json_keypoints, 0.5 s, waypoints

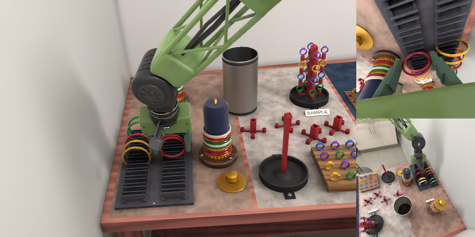R 989 60 920, 17 -21 -96, 77 63 0, 68. Base. Camera 464 584 1515, 56 -60 -57, -77 -63 -10
{"arm": {"points": [968.5, 85.8, 1035.9, 954.6, 32.2, 920.6, 1023.2, 88.1, 920.3]}, "base": [0.0, 0.0, 0.000]}

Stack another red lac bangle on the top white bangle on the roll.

{"arm": {"points": [972.2, 26.4, 1121.9, 948.3, 42.2, 997.8, 1027.2, 69.9, 1015.6]}, "base": [0.1, 0.1, 0.000]}
